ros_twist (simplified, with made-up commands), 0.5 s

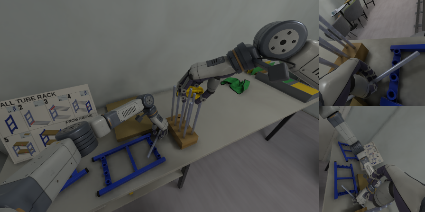R 444 -98 389, 9 20 -98, 18 96 22, 26, tips 15 26 124, 24 67 126, 6 68 125, -10 41 66, -22 39 59. L 570 5 25, -6 14 -99, 35 93 11, 6, tips 15 -35 124, 24 -55 125, 5 -56 125, -10 -40 60, -21 -40 54. Base. Camera 134 0 632, 75 0 -66, 0 -100 0

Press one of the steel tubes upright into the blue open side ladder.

right_twist: {linear: {x: 0.000, y: 0.000, z: 0.000}, angular: {x: 0.00, y: 0.00, z: 0.00}}
right_gripper: {position: 0.026}
right_thumb: {thumb_x: 0.000, thumb_y: 0.000, thumb_z: 0.000}
right_index: {index_x: 0.000, index_y: 0.000, index_z: 0.000}
right_middle: {middle_x: 0.000, middle_y: 0.000, middle_z: 0.000}
right_ring: {ring_x: 0.000, ring_y: 0.000, ring_z: 0.000}
right_little: {little_x: 0.000, little_y: 0.000, little_z: 0.000}
left_twist: {linear: {x: 0.000, y: 0.000, z: 0.059}, angular: {x: 0.00, y: 0.00, z: 0.00}}
left_gripper: {position: 0.000}
left_thumb: {thumb_x: 0.000, thumb_y: 0.000, thumb_z: 0.000}
left_index: {index_x: 0.000, index_y: 0.000, index_z: 0.000}
left_middle: {middle_x: 0.000, middle_y: 0.000, middle_z: 0.000}
left_ring: {ring_x: -0.001, ring_y: -0.002, ring_z: -0.005}
left_little: {little_x: -0.001, little_y: -0.001, little_z: -0.004}
cmd_vel: {linear: {x: 0.000, y: 0.000}, angular: {z: 0.000}}
